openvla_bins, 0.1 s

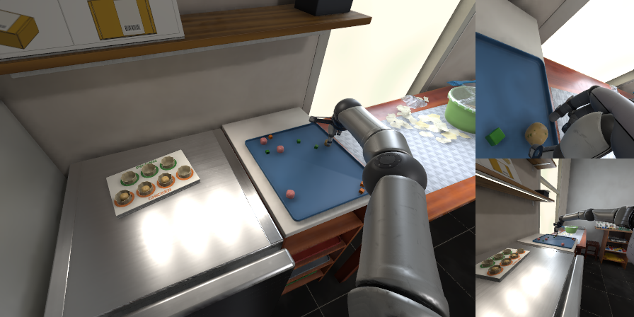R 333 -72 816, 0 71 70, 41 -64 65, 22, tips 13 16 104, 13 64 106, 6 36 62, -9 34 55. Base. Camera 562, 0 -71 -71

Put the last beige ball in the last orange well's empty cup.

128 128 128 128 128 129 34 128 129 128 128 127 128 128 128 128 128 128 128 128 128 128
